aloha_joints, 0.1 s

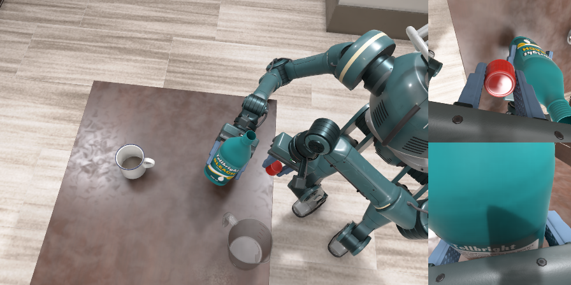R joints 15 42 -8 119 -134 47 -13, 555 -242 124, 87 39 -29, 47 -83 29, 82. L joints 100 -3 -67 69 -96 95 99, 493 -123 251, 22 -28 -94, 42 -84 35, 34. Torso joints 348. Camera 911 112 1197, -32 -36 -88, -78 62 3
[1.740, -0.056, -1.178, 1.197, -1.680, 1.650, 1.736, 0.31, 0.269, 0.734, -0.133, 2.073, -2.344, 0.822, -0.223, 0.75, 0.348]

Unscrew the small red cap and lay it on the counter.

[1.640, -0.042, -1.272, 1.241, -1.717, 1.580, 1.321, 0.00, 0.326, 0.767, -0.136, 2.009, -2.181, 0.861, -0.231, 0.67, 0.349]
